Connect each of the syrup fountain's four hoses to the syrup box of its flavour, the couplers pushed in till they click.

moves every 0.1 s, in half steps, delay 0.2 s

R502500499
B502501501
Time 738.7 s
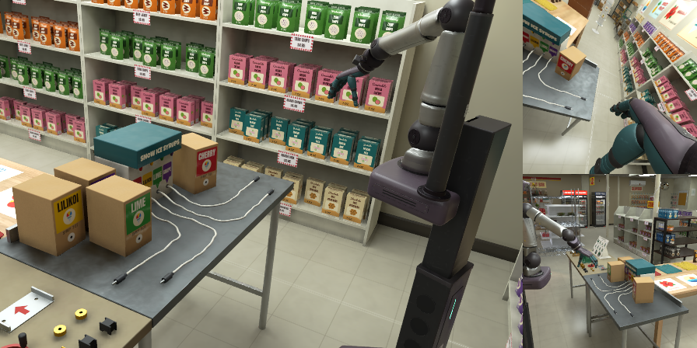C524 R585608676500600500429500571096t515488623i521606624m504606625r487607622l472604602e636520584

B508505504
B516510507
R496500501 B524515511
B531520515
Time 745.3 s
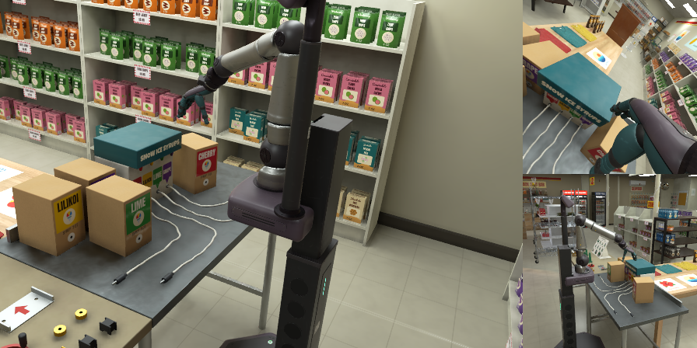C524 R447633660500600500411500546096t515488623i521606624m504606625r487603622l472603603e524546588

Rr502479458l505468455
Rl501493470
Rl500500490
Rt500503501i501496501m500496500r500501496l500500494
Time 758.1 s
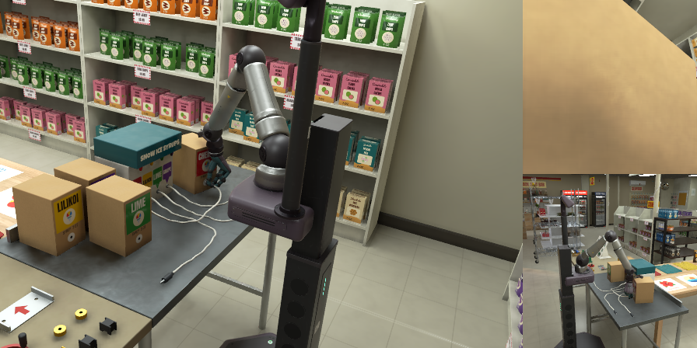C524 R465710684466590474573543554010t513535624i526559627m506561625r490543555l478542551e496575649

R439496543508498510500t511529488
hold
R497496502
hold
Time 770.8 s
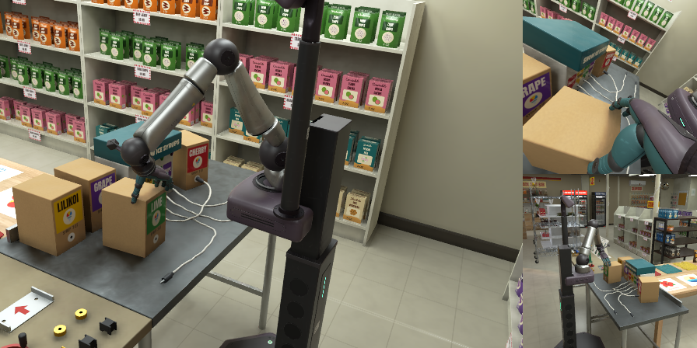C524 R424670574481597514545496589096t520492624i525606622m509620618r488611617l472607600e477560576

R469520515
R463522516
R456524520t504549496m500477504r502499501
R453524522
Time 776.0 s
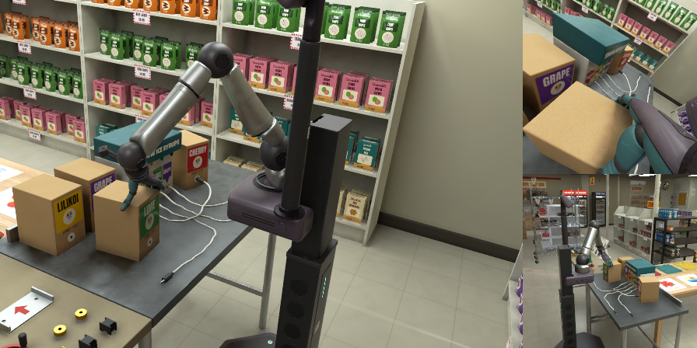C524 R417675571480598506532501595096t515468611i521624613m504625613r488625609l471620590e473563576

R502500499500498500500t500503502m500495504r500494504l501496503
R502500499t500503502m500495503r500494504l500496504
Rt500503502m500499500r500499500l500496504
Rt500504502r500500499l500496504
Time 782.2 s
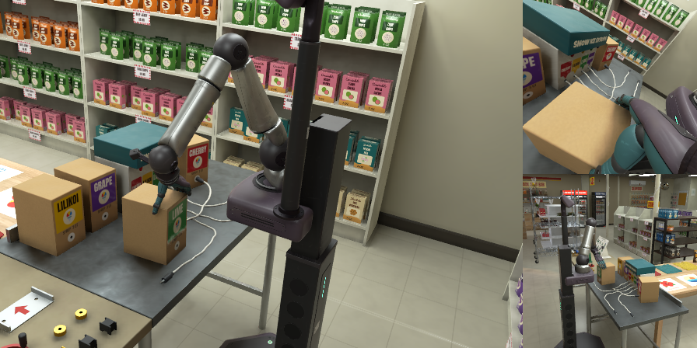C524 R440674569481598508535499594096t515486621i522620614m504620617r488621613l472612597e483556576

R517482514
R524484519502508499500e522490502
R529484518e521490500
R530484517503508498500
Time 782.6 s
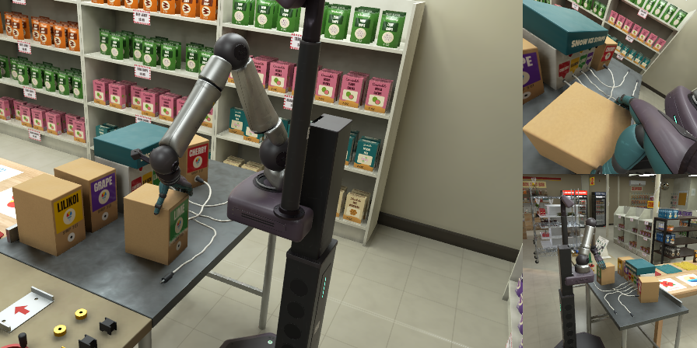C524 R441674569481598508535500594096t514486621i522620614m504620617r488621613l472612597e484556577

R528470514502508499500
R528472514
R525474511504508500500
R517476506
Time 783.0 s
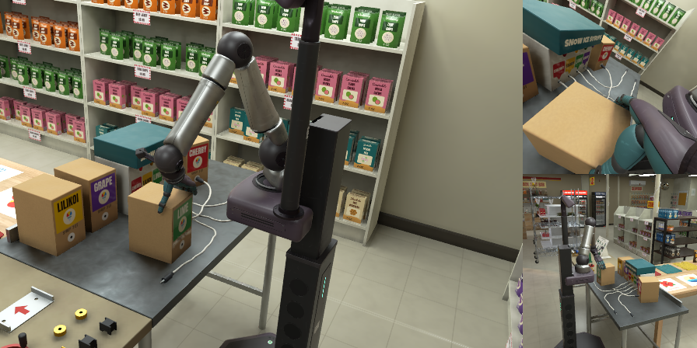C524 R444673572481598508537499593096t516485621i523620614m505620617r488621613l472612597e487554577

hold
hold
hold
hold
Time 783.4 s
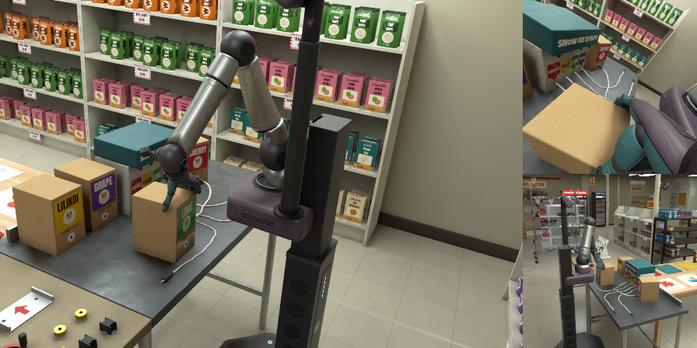C524 R446673572481598509538499593096t514485621i523620614m504620617r488621613l472612597e488554577

R502500503t502538504i498482507m500488503r500495502
R501506502t501513503i500494503m500496501r500498501l500501500
R499506503500504500500t501499499i501501499m501501499r501501499l500501499
R498498505t503496498i501502498m501502498r501502498l500503498
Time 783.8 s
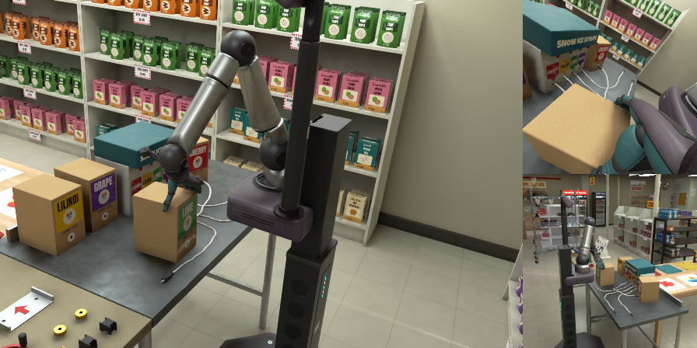C524 R447674572481598510539498592096t512486621i522621614m503621617r487622612l472612597e487554576

R498482505t500495497i500504496m500504496r501504496l500505496
R499462503t503486491i499507494m500510491r500509492l499512487
R503444501t499482484m500508493r500507494l498510489
R503438501t502487489l498506493
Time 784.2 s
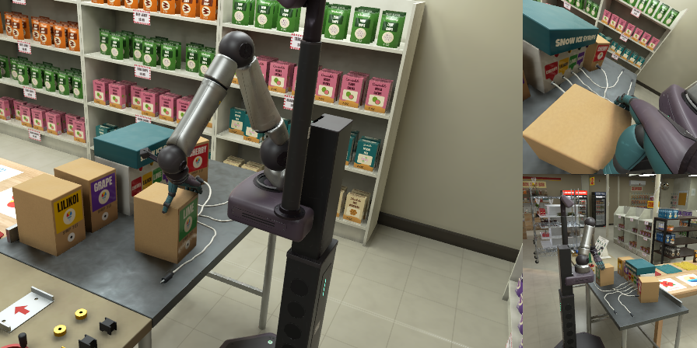C524 R447673572482598510540498592096t513480618i523623612m504623615r488624610l472615594e487554577

R503446501l499503496
R503460501i500501500
R503476501t501500500
hold
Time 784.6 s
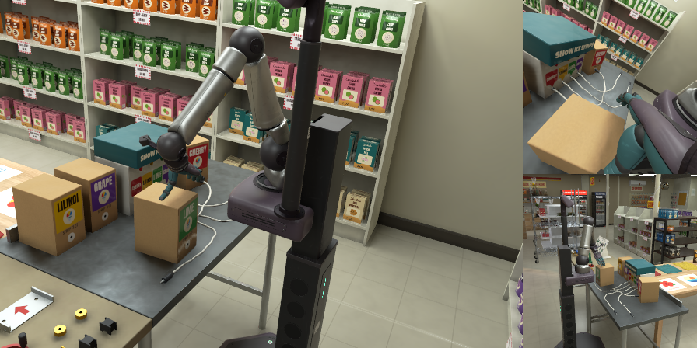C524 R447663572482598510540498592096t514464606i522629607m504631608r488631604l470623586e495551581

hold
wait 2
Rt500502503i500497504m500498502r499498501
Rt501508509i501490510m501493507r499481508l500494506
Rt501515513i502483513m502485512r500435504l503460520
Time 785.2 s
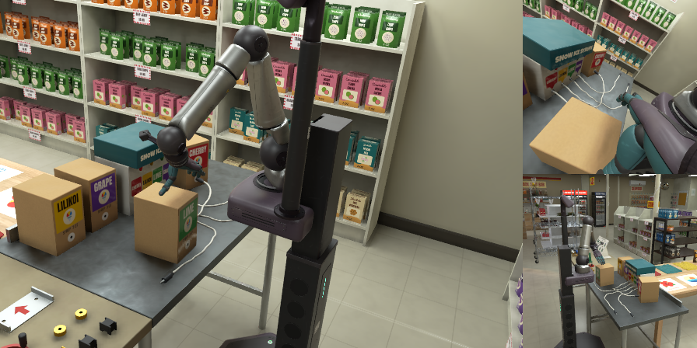C524 R447661572482598510540498592096t515464606i522630607m504631608r488631604l470624585e496550581

Rt500520513i502482512m502480514r502419477l507426504
Rt500516509i501485508m501482511r502436453l508426469
Rr503473459l505459456
Rl502489472
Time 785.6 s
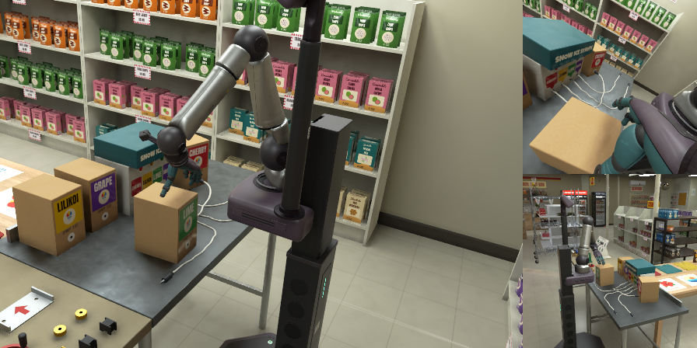C524 R447661572482598510540498592096t515481620i524613621m506614622r488554597l475563601e496550581

Rt500501500m500499500l500499490
Rl501500496
hold
hold
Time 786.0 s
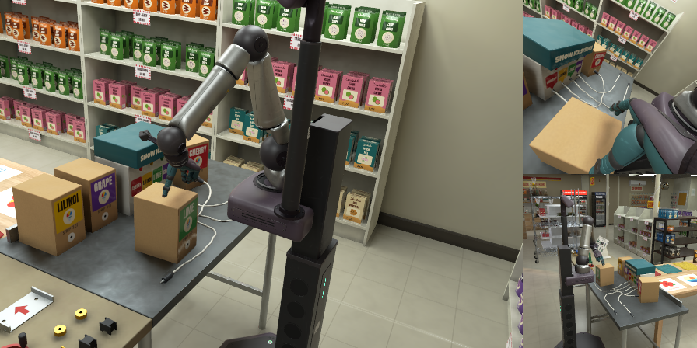C524 R447661572482598510540498592096t516488623i524606624m506606626r490541567l478538563e496550581

hold
hold
R523500483500488500500t500516502i500487501m500490500
R545502461501472497500t500518502i500484501m500488500
R569510434500454496500t499516501i500486500m500488500
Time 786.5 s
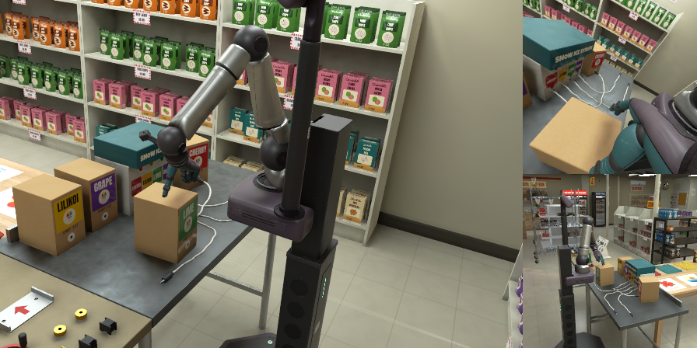C524 R447661572482598510539498592096t516491623i524602625m506604625r490540566l479539560e496550581

R582524417502442495500t499512500i500488500m500488500
R581544407501436493500t500513500i500487500m500488500
R572564403501432493500t500515500i500487500m500488500
R554582404501432493500t500512500i500488500m500488500
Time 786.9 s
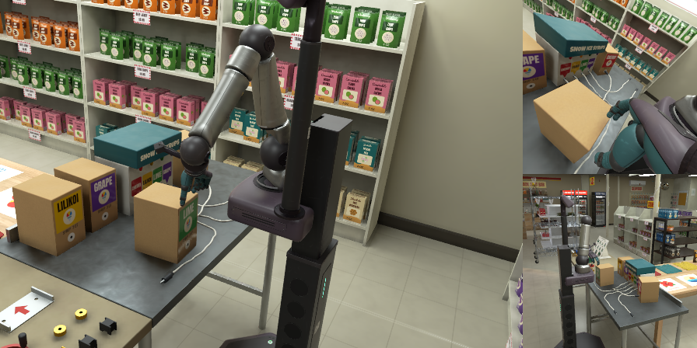C524 R460665558482598505507496600059t515511625i523583625m506587625r490540566l479539560e499550578

R536594409499432494500t500508500i500495500m500488500e444542412
R505602419498432492500t500502500i500496500m500490500e439554411
R475606431498432492500t500502500i500497500m500495500e437562416
R448608451499436494500t500503499r500500499l500500499e433566430
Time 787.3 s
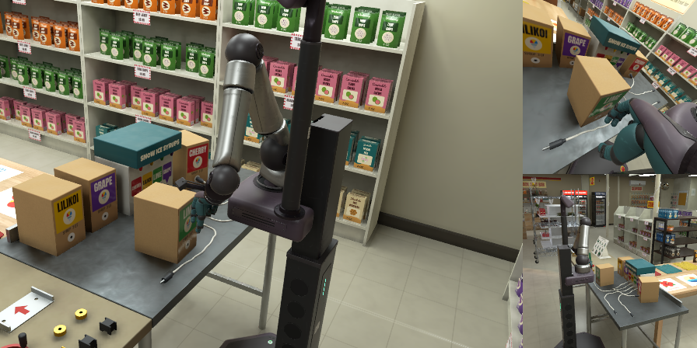C524 R467681541486599498465497594035t515523625i523573625m506572625r490540566l479539560e489557563

R432606469499442494500t501515497i499493499m500495498r500500497l500500498e436568442
R426598495500450496500t501505499i500498500m500497499r500500499l500500499
R428584515499460498500t500497500i500501500m500500501r500500501
R440566524499472498500t499492501l500500501
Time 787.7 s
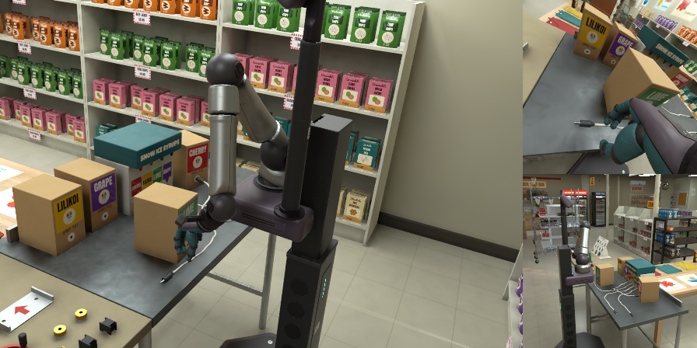C524 R457700533492599494433499574020t516532623i523567625m506567624r490540565l479539559e478569552

R455546523499480498500
R473524517
hold
hold
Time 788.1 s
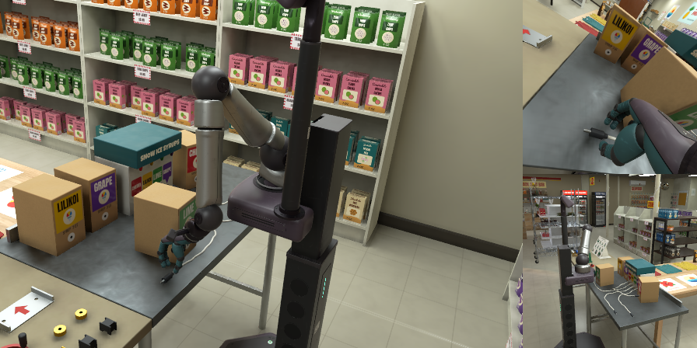C524 R448710537495600493423500564030t515525624i523570625m506570626r490540566l478539560e471575550

hold
R501500502
R501502502
R500518500501502502500
R500532500501504502500
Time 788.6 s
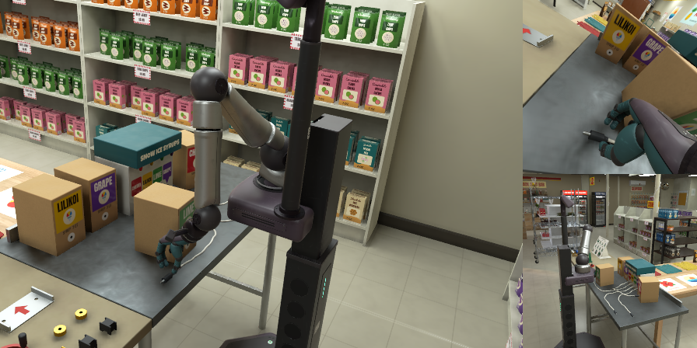C524 R448710537494600493423500564030t515524624i523570625m506570626r490540566l478539560e471575550

R502540499
R503534501498502501500
R503522501
hold
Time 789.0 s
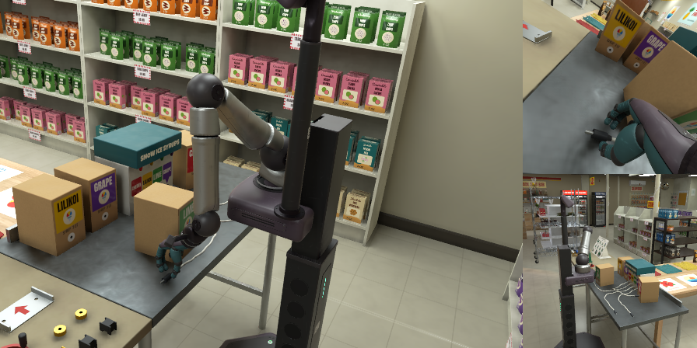C524 R447716537493600493424499565030t515524624i523570625m506570626r490540566l478539560e468581546

R503504501
hold
hold
Rt500504500i500496500m500496500
hold
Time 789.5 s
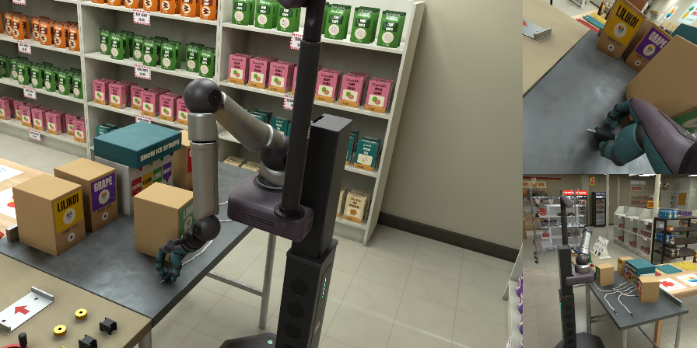C524 R447717537493600493424499565030t515524624i523570625m506569625r490540566l478539560e467582546

Ri500496500
Rt500503500i500496500m500497501
Ri500496500m500497501
Rt500503500i500496500m500497501
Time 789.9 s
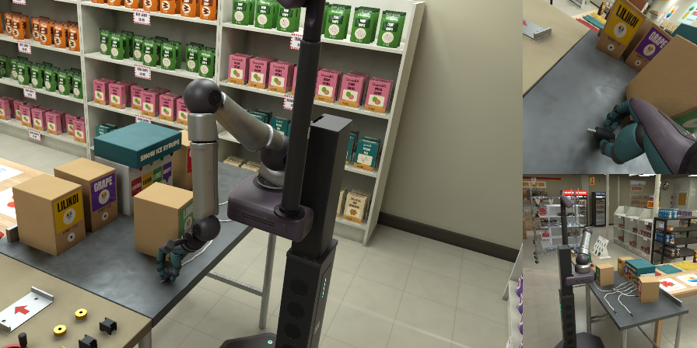C524 R447717537493600493424499565022t515528624i523565625m506565624r490540566l478539560e467582546

Rt500503500i500496500m500496500
Rt500503500i500496500
Rt500503500i500496500m500497501
Rt500499500i500499500m500501501
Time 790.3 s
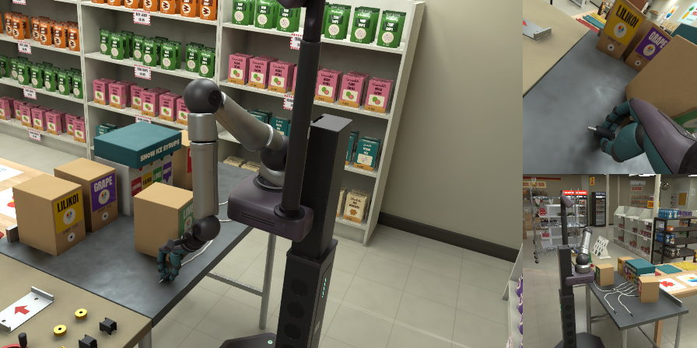C524 R447717537493600493424499565015t515531624i523561625m506561624r490540566l478539560e467582546

Rt501508497i499496498m500498499r500500499l501500499
Rt502518494i499492497m500494497r500500497l501500497
Rt503524492i498489496m500491496
Rt502521493r500500497l501500497
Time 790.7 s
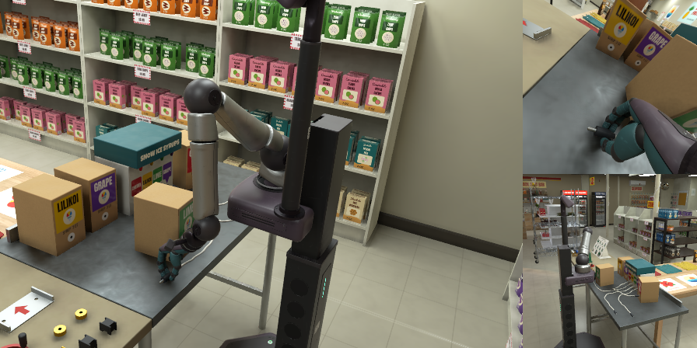C524 R447718537493600493424499565013t515533623i523560625m506561624r490540565l479539558e467582546

R503484501499502498500i498488496m499491497r500500497l501500497
R503456501499504498500
R503416501500506500500r500500497l500500498
R504380500500508500500m500491496r500500497l500500498
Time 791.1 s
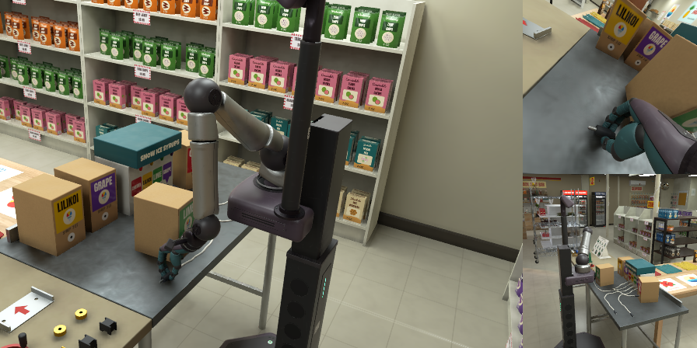C524 R448716537494600493425500566012t515534624i524560625m506560624r490540562l480539555e468581546

R504356500500510500500
R505344502500510500500r499501497l500501498
R505342504500510500500
R506342510500512500500
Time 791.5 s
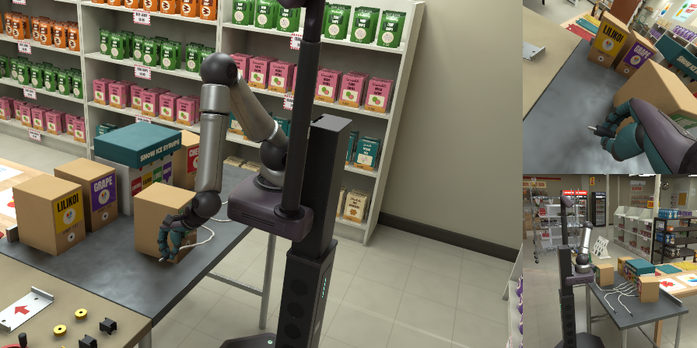C524 R448691537493599493429500570011t515534624i524559625m506560624r490540558l479539553e480562562

R510354534500518500500
R513374568500526500500r500502499l500501499
R516408606502532499500
R516444635502536499500
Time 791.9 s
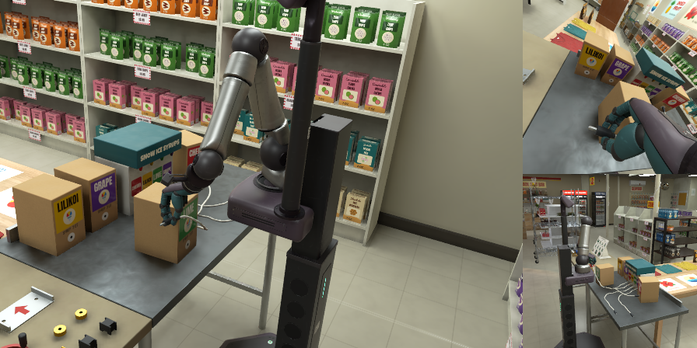C524 R449665542492599494436500577011t515534624i524559625m506560624r490541557l479540551e501549579

R516470651502536499500
R514486657500536500500
R500492656500528500500
R474494650500514500500
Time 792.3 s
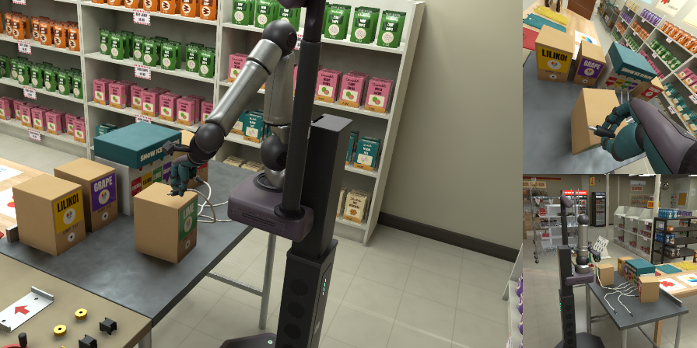C524 R451657567491599495455500589011t515534624i524559625m506560624r490543556l478541551e519546589

R439498637502494499500
R407500621502474499500
R383502602502460499500t503520492i498488495l500501500
R368502587500454500500
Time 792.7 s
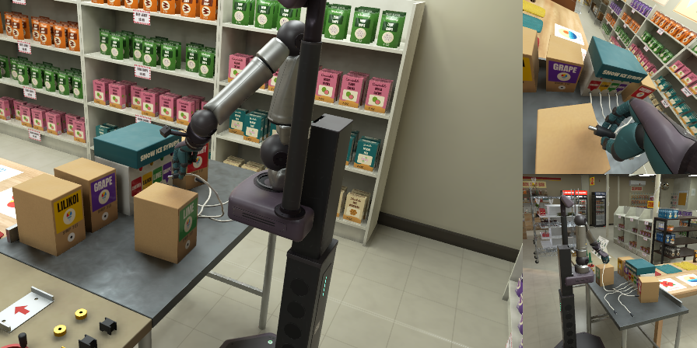C524 R443657592492600495455501589011t515534624i524559625m506560624r490543556l478541551e524545590

R364502551498456497500
R365502495491466489500
R373500440488478482500e383524508
R386500399485488477500e384532501
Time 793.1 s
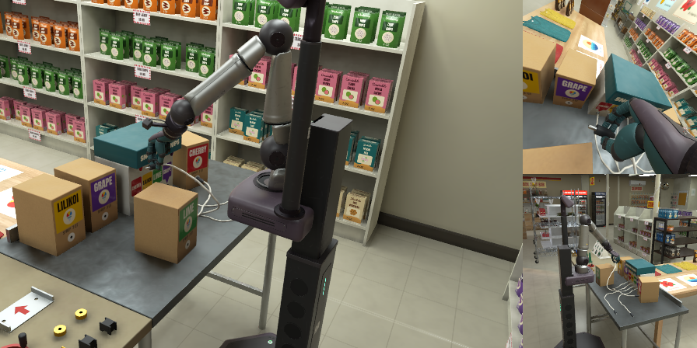C524 R420658602497600491434505575011t515534623i524560625m506560624r490543556l478542551e508547591

R400500377484494475500e384538494
R406500369484496475500e383548492
R412506371484498475500e381558488
R415516376485498474500e375574497
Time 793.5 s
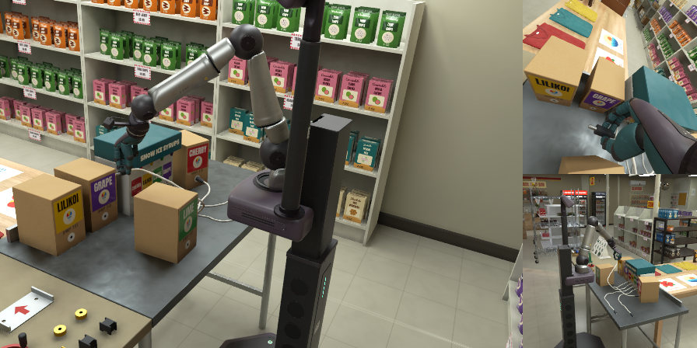C524 R400658582513597482432522570011t515534623i524560625m506560624r490543556l478542551e487553591

R426540392486500476500e377586509
R443570418488500482500e389588507
R465596449491500489500
R484608475
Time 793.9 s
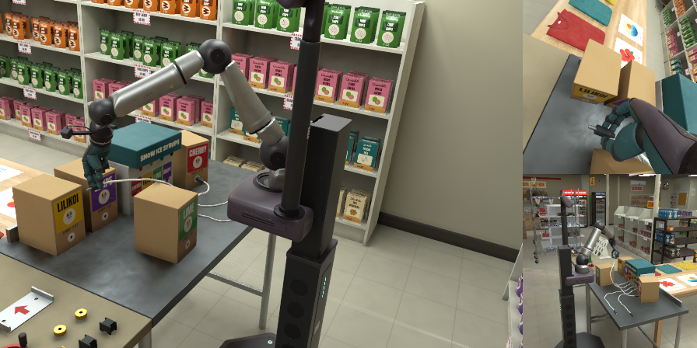C524 R388662563527593475436537568011t515534623i524560625m506560624r490543556l478542551e470563591

R495612491498506501500
R498608501498514505500
R500592504498530508500e471536477
R498568508497548511500e483522470
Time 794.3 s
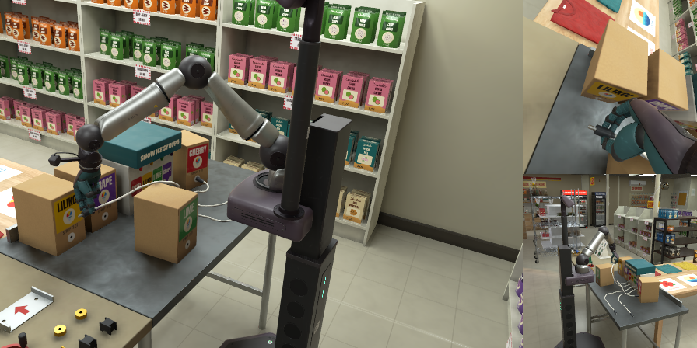C524 R384684558529591472440540569011t516534623i524560625m506560624r490543556l478542551e455578590

R496546509496562514500e489514472
R496536509496566514500e489516484
R496536509496568514500e488518486
R496536509496568514500e488520479
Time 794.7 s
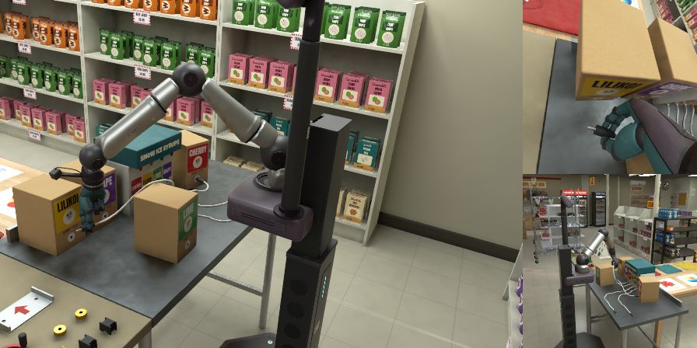C524 R382695559511592463463539584011t516534623i524560625m506560624r490543556l478542551e453581586

R497536506496570514500e487522480
R497536506496570514500e485524485
R497536506496570514500e485526481
R497536506494570515500e484528484
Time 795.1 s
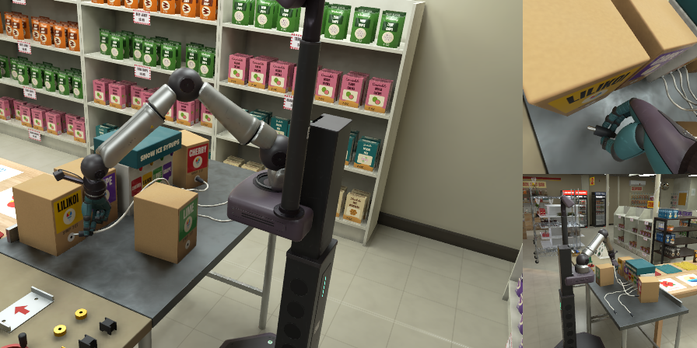C524 R380702560487591461498539592011t516534623i524560625m506560624r490543556l478542551e450585583

R496534505494568515500e483532486
R496532505496566514500
R495528503497556511500
R499522503498542508500e486526496
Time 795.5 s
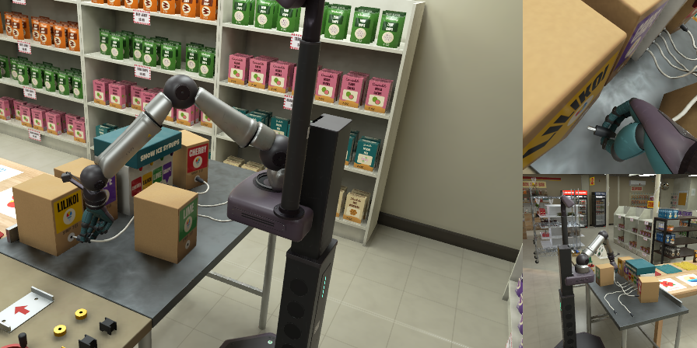C524 R378708561465588469532543584011t515534623i524560625m506560624r490543556l478542551e448590580

R499512503498526505500e488518507
R501504502499514503500e491512509
R501500502
hold
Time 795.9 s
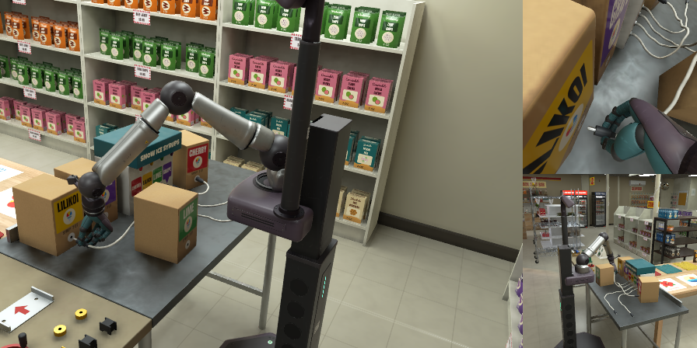C524 R377711562456586476547545576011t515534623i524560625m506560624r490543556l478542551e446593580

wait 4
R503496501
hold
hold
hold
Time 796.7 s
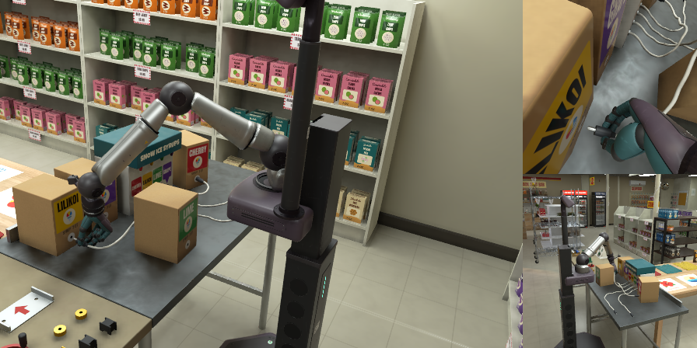C524 R377711562456586476547545576011t515534623i524560625m506560624r490543556l478542551e446593580

R503494501495502491500
R501490502491504484500
R497488506488504479500e484526545
R491490509489504481500e483532544
R488492511e485528531
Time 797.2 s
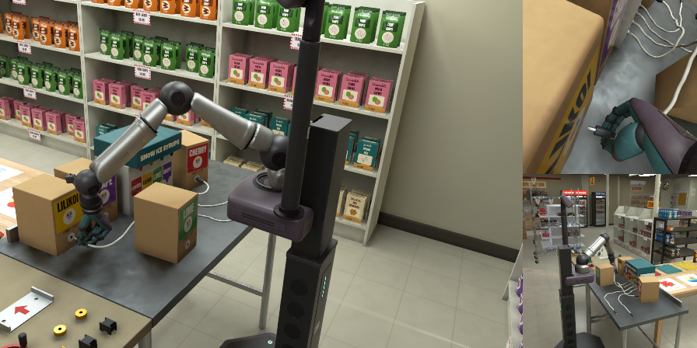C524 R377710562462588473552544573011t515534623i524560625m506560624r490543556l478542551e444595584

R485494511497502495500
R486498508
R488498507t503519493i497487495m499490495
R492498507
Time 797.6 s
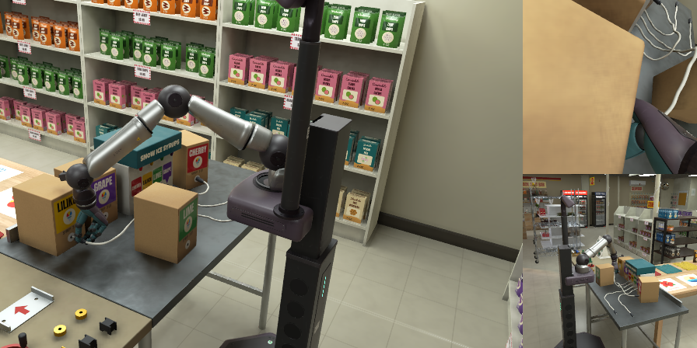C524 R374709564467590471555544571011t515534623i524560625m506560624r490543556l478542551e443599588

hold
hold
hold
R478496510t504524491i498485494m500489495
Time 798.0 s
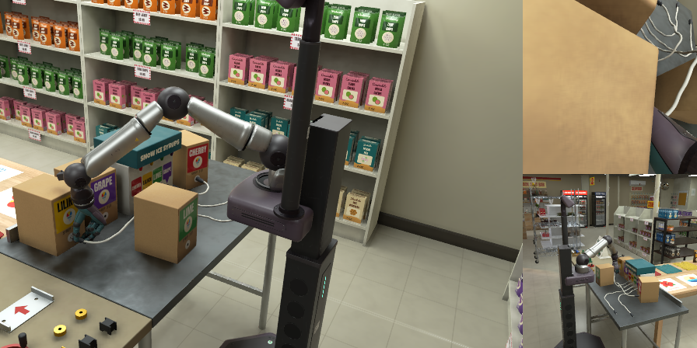C524 R373709564467590471555544571011t515533623i523560625m506560624r490543556l478542551e442600589

R457494517t504525490
R448492522i498484494e483546514
R448492522t504525489i498486494
R448490522
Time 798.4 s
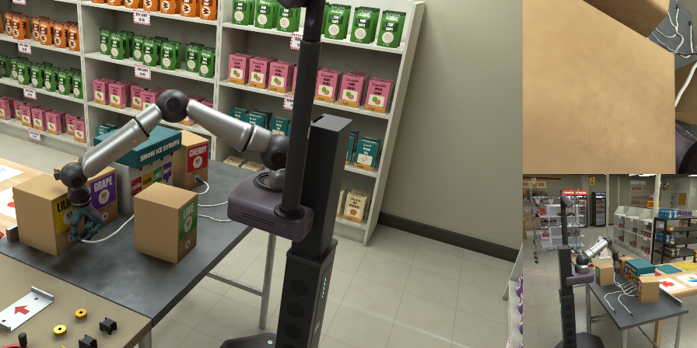C524 R370710565468590471556543571011t514535623i524560625m506561624r490543556l478542551e441602589

R453490522
R464490518
R478490514
hold
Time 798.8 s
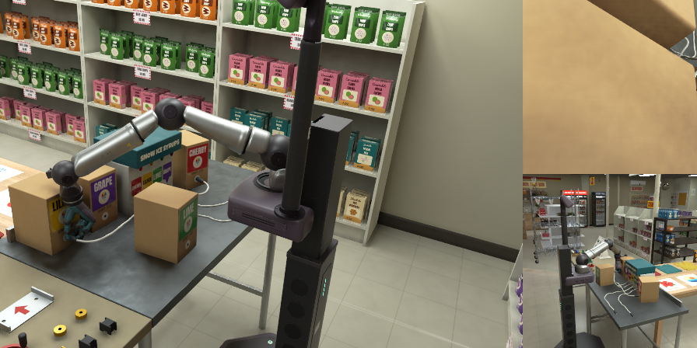C524 R364710567468590471556543571011t507536622i524560625m507563625r490543556l478542551e439609590

hold
R496494505t506512496i498493498m499492497
R508496498t501500500i501500500m500499500
R511496496t500498500i500502500m500502500
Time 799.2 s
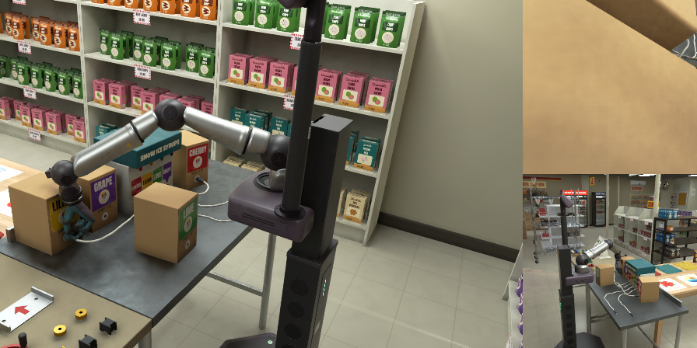C524 R364710567467590471556543571011t506536622i524560625m507564625r490543556l478542551e439609590

R511496496501498502500t500496500i501504500m500504500
R521486493503496510500t503492501i500508500m500508500r500499502l500499501
R534474488507492517500t506491501i500508500m500506499r500499504l501497503
R547458485510486526500t507493502m499502500l500499504
